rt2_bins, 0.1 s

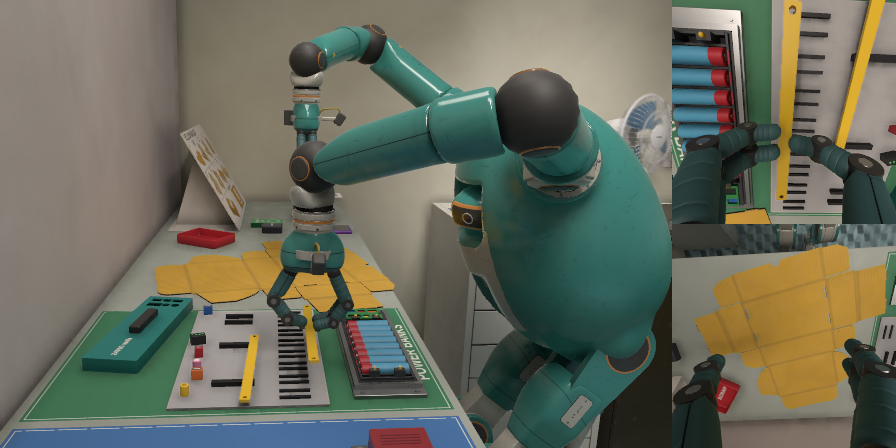R 465 -130 210, 0 0 -100, 0 100 0, 126, tips 0 -75 146, 12 74 147, -12 74 147. L 481 329 48, 2 0 -100, 100 -1 2, 7, tips 0 13 130, 12 -11 131, -12 -11 131. Base. Camera 538 1155 386, -11 -97 -22, -99 10 3

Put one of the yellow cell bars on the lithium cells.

0 128 128 128 128 128 128 0 128 128 128 128 128 128 128 128 128 111 125 127 128 128 128 255 128 128 128 128 128 128 128 128 128 128 128 128
